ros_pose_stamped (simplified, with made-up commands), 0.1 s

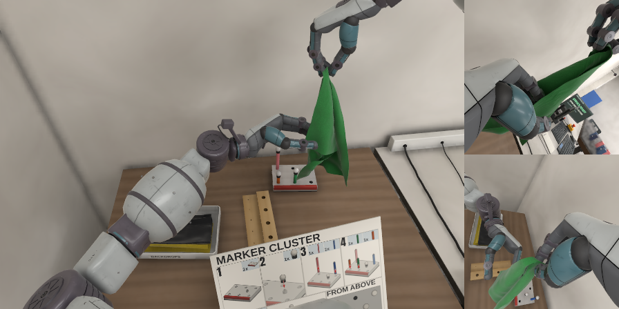R 655 -117 562, -1 0 -100, 71 71 0, 0, tips 22 51 152, 31 69 154, 6 67 153. L 614 -74 395, -57 -82 -10, -82 57 0, 19, tips 22 -39 153, 30 -78 154, 6 -78 154. Base. Camera 28 240 931, 73 -14 -66, -24 -97 -6
right_pose: {position: {x: 0.6554, y: -0.1171, z: 0.5622}, orientation: {x: -0.383, y: -0.924, z: 0.002, w: 0.002}}
right_gripper: {position: 0.0000}
right_thumb: {thumb_x: 0.0223, thumb_y: 0.0513, thumb_z: 0.1515}
right_index: {index_x: 0.0310, index_y: 0.0689, index_z: 0.1540}
right_middle: {middle_x: 0.0059, middle_y: 0.0672, middle_z: 0.1526}
left_pose: {position: {x: 0.6142, y: -0.0740, z: 0.3948}, orientation: {x: 0.343, y: -0.656, z: 0.311, w: 0.596}}
left_gripper: {position: 0.0190}
left_thumb: {thumb_x: 0.0215, thumb_y: -0.0386, thumb_z: 0.1529}
left_index: {index_x: 0.0299, index_y: -0.0781, index_z: 0.1540}
left_middle: {middle_x: 0.0055, middle_y: -0.0780, middle_z: 0.1541}
base: {forward: 0.0000, left: 0.0000, turn_left: 0.000}

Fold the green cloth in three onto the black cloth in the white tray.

right_pose: {position: {x: 0.6554, y: -0.1171, z: 0.5732}, orientation: {x: -0.383, y: -0.924, z: 0.002, w: 0.003}}
right_thumb: {thumb_x: 0.0244, thumb_y: 0.0690, thumb_z: 0.1445}
right_index: {index_x: 0.0297, index_y: 0.0564, index_z: 0.1486}
right_middle: {middle_x: 0.0062, middle_y: 0.0628, middle_z: 0.1506}
left_pose: {position: {x: 0.6166, y: -0.0727, z: 0.3951}, orientation: {x: 0.339, y: -0.672, z: 0.293, w: 0.590}}
left_gripper: {position: 0.0137}
left_thumb: {thumb_x: 0.0215, thumb_y: -0.0396, thumb_z: 0.1529}
left_index: {index_x: 0.0299, index_y: -0.0771, index_z: 0.1540}
left_middle: {middle_x: 0.0055, middle_y: -0.0760, middle_z: 0.1541}
